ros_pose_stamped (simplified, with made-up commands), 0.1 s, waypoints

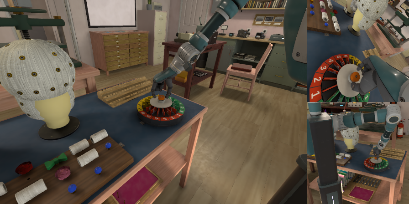R 169 -505 96, 0 0 -100, 100 -9 0, 25, tips 15 19 124, 15 75 125, 6 44 74, -10 40 66, -21 39 59. Base. Camera 272 102 414, -10 -86 -50, -100 9 4
pose: {position: {x: 0.1694, y: -0.5047, z: 0.0955}, orientation: {x: 0.739, y: 0.674, z: -0.002, w: 0.000}}
gripper: {position: 0.0253}
thumb: {thumb_x: 0.0148, thumb_y: 0.0189, thumb_z: 0.1242}
index: {index_x: 0.0150, index_y: 0.0748, index_z: 0.1253}
middle: {middle_x: 0.0062, middle_y: 0.0437, middle_z: 0.0739}
ring: {ring_x: -0.0099, ring_y: 0.0398, ring_z: 0.0658}
little: {little_x: -0.0215, little_y: 0.0392, little_z: 0.0591}
base: {forward: 0.0000, left: 0.0000, turn_left: 0.000}

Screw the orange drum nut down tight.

pose: {position: {x: 0.1696, y: -0.5036, z: 0.0948}, orientation: {x: 0.595, y: 0.804, z: 0.001, w: 0.001}}
gripper: {position: 0.0181}
thumb: {thumb_x: 0.0148, thumb_y: 0.0234, thumb_z: 0.1242}
index: {index_x: 0.0150, index_y: 0.0703, index_z: 0.1253}
middle: {middle_x: 0.0062, middle_y: 0.0439, middle_z: 0.0736}
ring: {ring_x: -0.0101, ring_y: 0.0399, ring_z: 0.0649}
little: {little_x: -0.0212, little_y: 0.0393, little_z: 0.0592}
base: {forward: 0.0007, left: 0.0000, turn_left: 0.000}
